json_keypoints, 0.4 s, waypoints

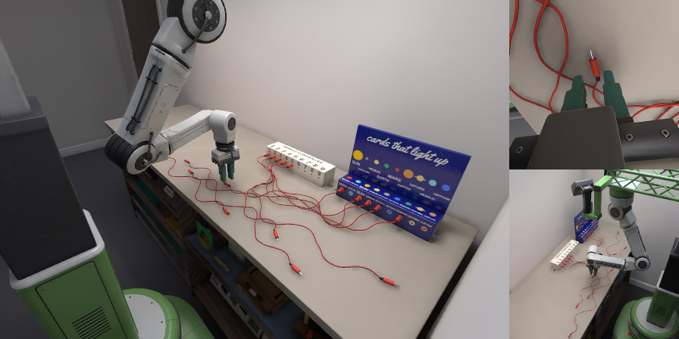R 457 101 44, 0 -1 -100, 100 -2 0, 25. Base. Camera -31 -629 576, 57 66 -50, 76 -65 0
{"arm": {"points": [457.3, 102.2, 164.0, 434.5, 101.6, 44.1, 479.3, 100.6, 43.9]}, "base": [0.0, 0.0, 0.000]}

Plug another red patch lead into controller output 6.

{"arm": {"points": [460.3, 102.6, 133.6, 438.0, 101.1, 13.6, 482.8, 102.6, 13.6]}, "base": [0.1, 0.0, 0.000]}
